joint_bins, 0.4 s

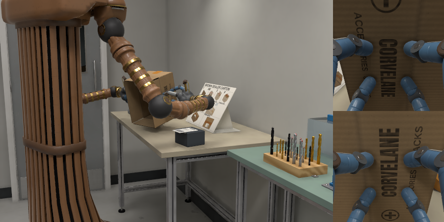R joints 87 39 -95 96 129 -80 33, 548 -188 205, -1 100 1, 85 1 -53, 69, tips 0 -44 179, 44 0 179, 0 45 179, -45 0 179. L joints 86 26 -96 103 113 -74 42, 546 55 205, 1 -100 -1, -85 -2 53, 70, tips 0 45 179, 45 0 179, 0 -45 179, -44 0 179. Torso joints 463. Base. Camera -989 -1643 467, 71 68 -16, 69 -72 0

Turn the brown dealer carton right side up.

120 140 119 120 142 133 175 92 128 128 128 129 128 128 128 128 128 128 128 128 133 133 117 127 133 137 181 92 128 128 128 128 128 128 128 128 128 128 128 128 128 128 128 128
